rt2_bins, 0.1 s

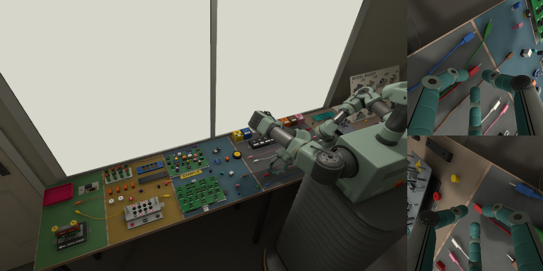R 350 -258 48, 0 -62 -79, 0 79 -62, 26, tips 0 -21 147, 18 10 147, -18 10 147. L 350 181 48, 0 62 -79, 0 79 62, 25, tips 0 21 146, 18 -10 146, -18 -10 146. Base. Camera -338 821 1099, 70 -25 -67, -35 -94 -2

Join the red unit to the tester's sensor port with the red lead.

0 128 127 124 126 128 128 209 128 128 128 128 128 128 128 128 128 128 130 124 131 128 128 208 128 128 128 128 128 128 128 128 128 128 128 128
